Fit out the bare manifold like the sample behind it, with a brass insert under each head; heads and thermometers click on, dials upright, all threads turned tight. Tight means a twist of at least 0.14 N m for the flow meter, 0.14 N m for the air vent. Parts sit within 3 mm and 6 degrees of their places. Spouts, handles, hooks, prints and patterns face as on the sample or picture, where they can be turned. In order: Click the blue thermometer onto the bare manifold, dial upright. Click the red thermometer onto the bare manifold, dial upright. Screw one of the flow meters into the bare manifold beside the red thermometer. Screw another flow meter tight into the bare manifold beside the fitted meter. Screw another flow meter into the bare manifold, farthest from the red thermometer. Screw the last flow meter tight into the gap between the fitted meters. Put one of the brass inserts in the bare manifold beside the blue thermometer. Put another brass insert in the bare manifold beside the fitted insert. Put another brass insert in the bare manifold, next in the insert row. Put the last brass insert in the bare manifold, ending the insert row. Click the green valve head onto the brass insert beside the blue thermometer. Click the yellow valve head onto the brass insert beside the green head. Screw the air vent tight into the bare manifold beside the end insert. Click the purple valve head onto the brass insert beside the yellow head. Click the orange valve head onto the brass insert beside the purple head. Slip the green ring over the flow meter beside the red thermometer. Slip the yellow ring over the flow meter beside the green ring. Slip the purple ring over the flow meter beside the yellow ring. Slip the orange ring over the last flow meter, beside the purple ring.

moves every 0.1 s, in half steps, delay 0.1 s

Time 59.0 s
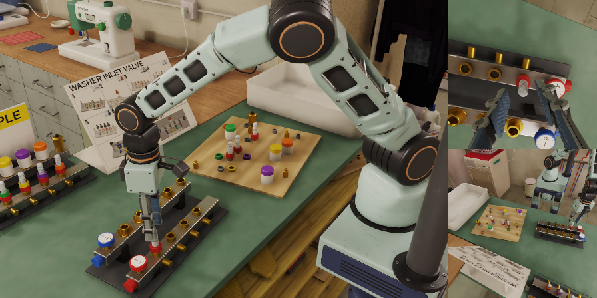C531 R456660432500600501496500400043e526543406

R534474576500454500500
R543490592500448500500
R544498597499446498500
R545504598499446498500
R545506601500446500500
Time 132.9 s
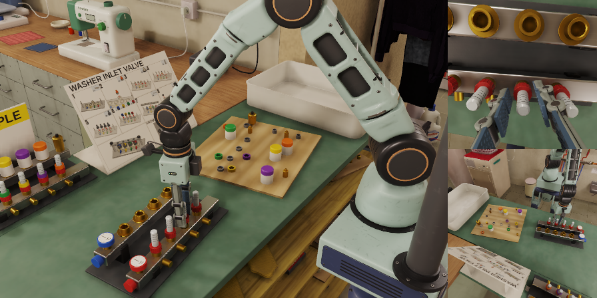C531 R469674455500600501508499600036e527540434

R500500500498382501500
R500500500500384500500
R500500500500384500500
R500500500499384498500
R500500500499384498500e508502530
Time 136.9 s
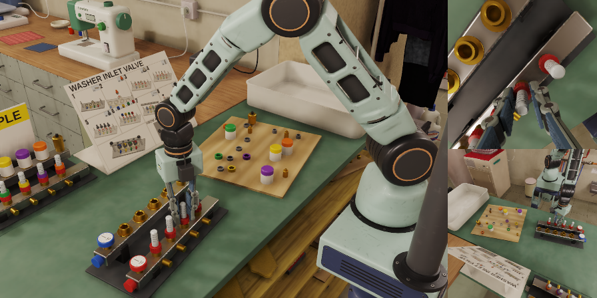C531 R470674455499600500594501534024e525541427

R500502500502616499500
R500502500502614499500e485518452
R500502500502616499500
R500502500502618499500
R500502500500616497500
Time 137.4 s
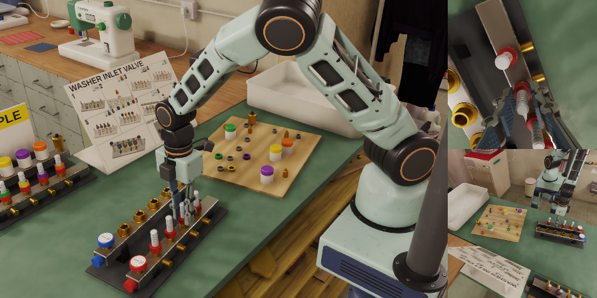C531 R470674455499600500574501432024e522545416

R500502500500616497500
R500502500502616499500
R500502500502616499500
R500502500502610499500
R500502500502568499500
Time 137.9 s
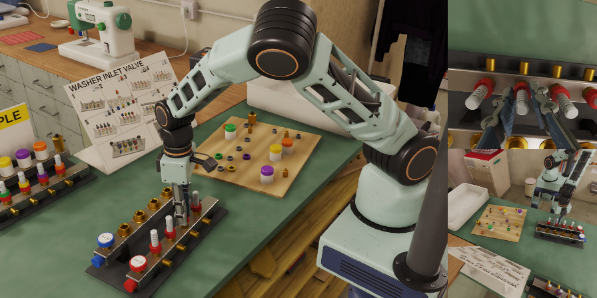C531 R470674455500600500474500403024e518551405

hold
hold
R500500500500500500500
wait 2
R500500500500500500512
hold
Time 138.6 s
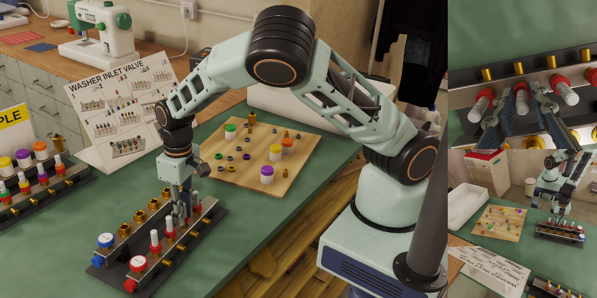C531 R470674455500600500455500411024e518553402

hold
hold
R500500500500492500500
R500502500500452500500
R500502500499408498500e507484526
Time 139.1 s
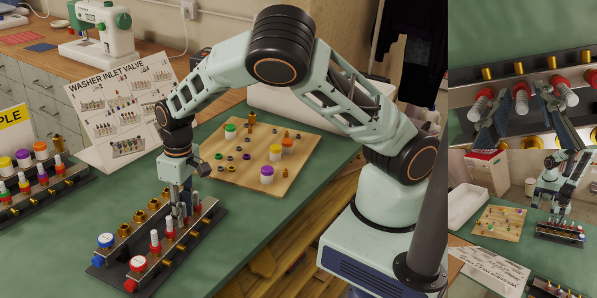C531 R469674455500600500461500408037e518553403

R501500502499386498500
R500498500500382500500
R500498500500384500500
R500500500500386500500
R500500500497384500500
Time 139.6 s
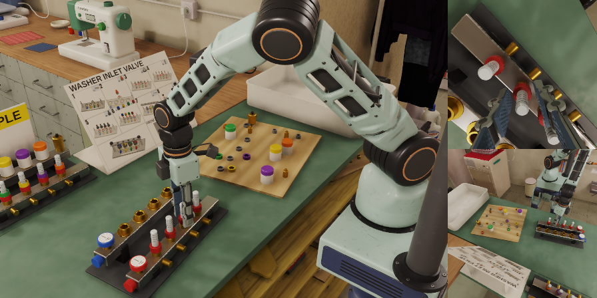C531 R470674455500600501562500421037e520547412

R500500500497384500500
R500500500500384500500
R500500500500386500500
R500498500499386498500e508490533
R500500500497384500500
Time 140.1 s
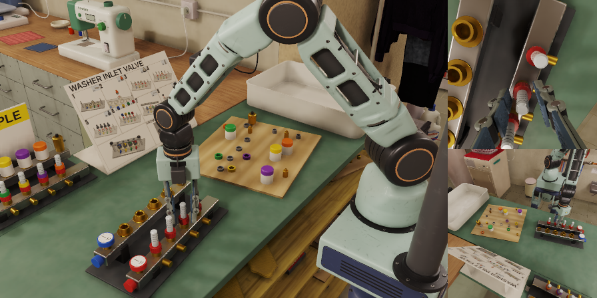C531 R470674455500600501598500518037e524543423

R500500500497382500500
R501500502500384500500
R500500500500386500500
R500500497499384498500
R500500500497384500500
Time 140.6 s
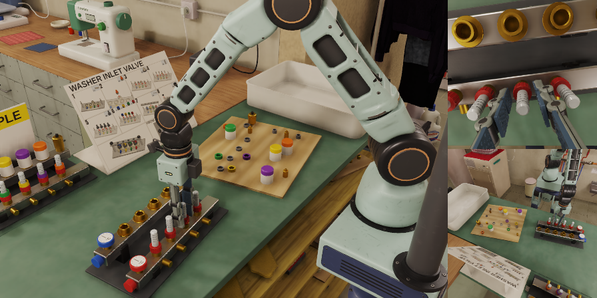C531 R470674455500600501518499598037e527540435

R500500500497384500500e508498530
R500500500500386500500
R500500500500384500500
R501500502499386498500
R500500500499384498500
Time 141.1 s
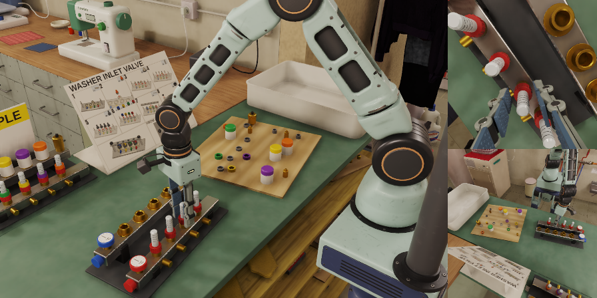C531 R470674455500600501428500570037e528540442

R499500498498382501500
R500500500498384501500
R501500502499384498500
R500500500499384498500
R500500500497384500500
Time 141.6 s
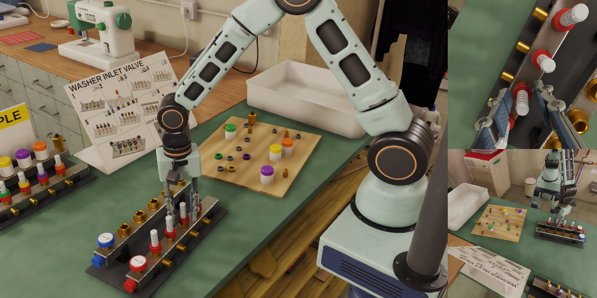C531 R470674455501600501410501457037e531542454

R500500500498392501500e509506529
R500500500500434500500
hold
R500500500500498500500
hold
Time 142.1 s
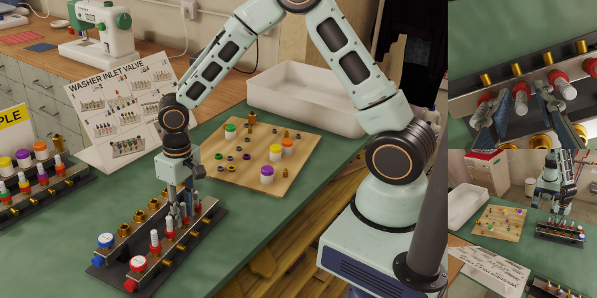C531 R469674455500600501443501418037e532543458

R500500500500502500463
hold
R500500500500500500500
hold
hold
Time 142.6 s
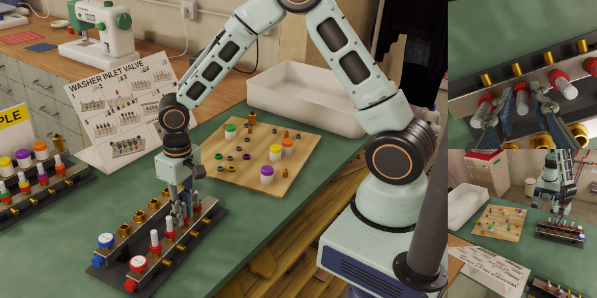C531 R470674455500600501443501418025e532543458

hold
R500500500500508500500
R500500500500548500500
R500500500500592500500
R499500498501614502500
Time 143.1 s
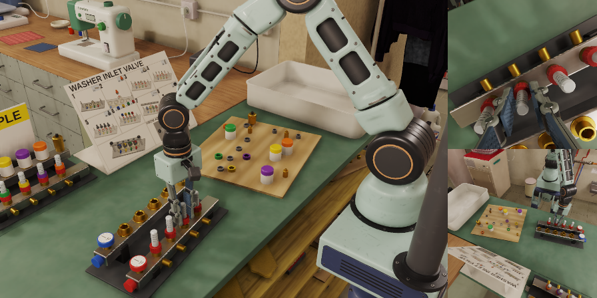C531 R470674455500600500424501434024e532542457

R499500498501618502500
R499500498500616500500
R500500500500618500500
R500500500503616500500
R500502500503616500500
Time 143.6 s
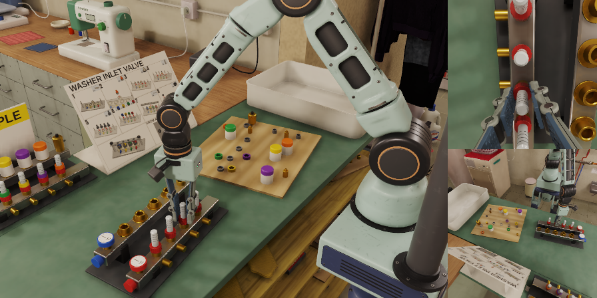C531 R470674455500600500408500538024e530541448

R500502500502616499500
R500502500500618500500
R500502500503618500500e491500455
R499502498503618500500
R500502500503616500500
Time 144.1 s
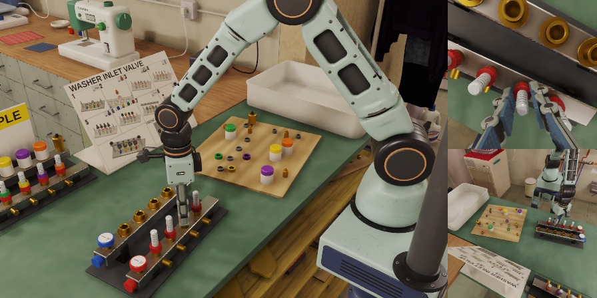C531 R470674455500600500503500600024e527541436

R500502500503616500500
R500502500503616500500
R500502500504618499500
R500502500503618497500
R500502500502616499500
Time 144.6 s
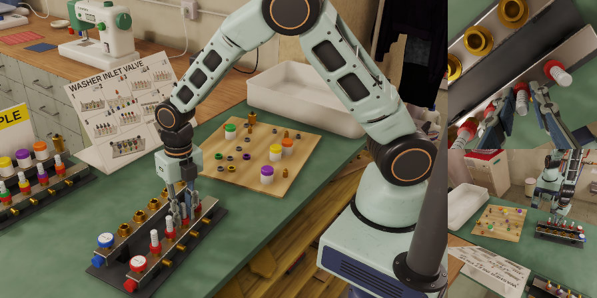C531 R470674455500600500591501542024e524542427

R500502500502616499500e485514452
R500502500503618497500
R500502500503616497500
R500502500502616499500
R500502500502616499500
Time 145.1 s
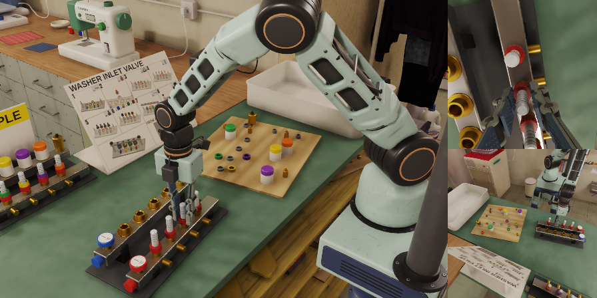C531 R470674455499600500585501447024e522545417

R500502500502616499500
R500502500500618500500
R500502500500614500500
R500502500502592499500
R500500500502568499500
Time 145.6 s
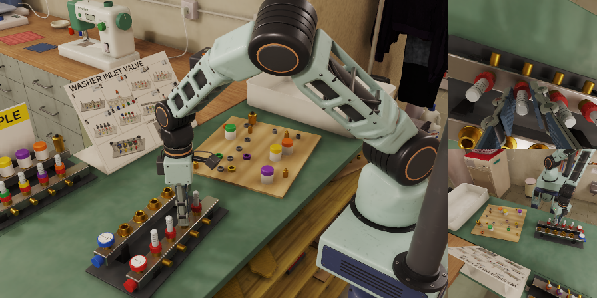C531 R470674455500600500495500400024e519550407

R500500500500538500500
hold
hold
R500500500500500500516
hold
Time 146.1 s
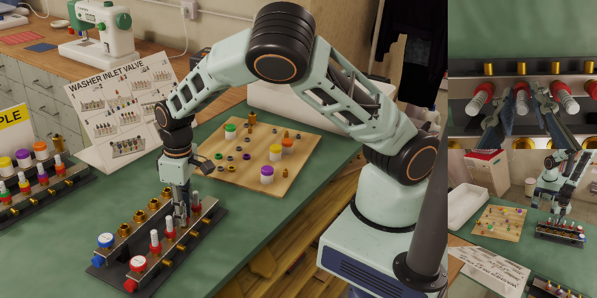C531 R470674455500600500472500404024e518552404

hold
hold
R500498500
R500484500
R500464500
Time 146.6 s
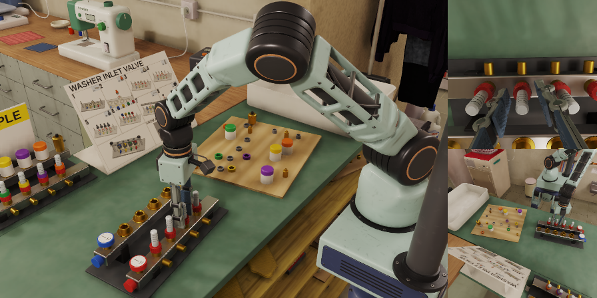C531 R470673455500600500472500404040e519551404

R500444500
R501432502e529476491
R503432513
R508440528
R520462557500494500500
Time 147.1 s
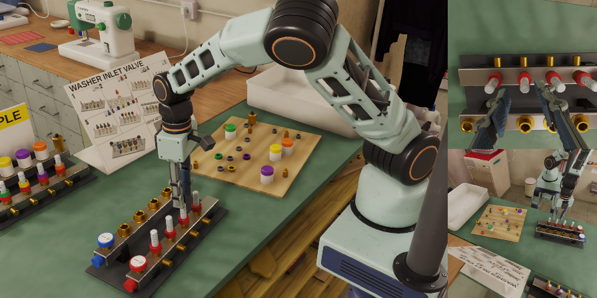C531 R470658457500600500472500404040e525546403

R531482582502486499500
R536496596500478497500
R535502599499472498500
R537506601500470500500
R537508601503470500500
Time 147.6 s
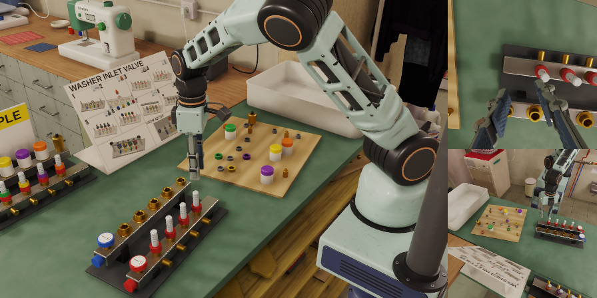C531 R480654483500600500493500400040e523543420

R537508601502470499500
R537508601502472499500
R537508601502472499500
R535508599503470500500
R537508601503470500500
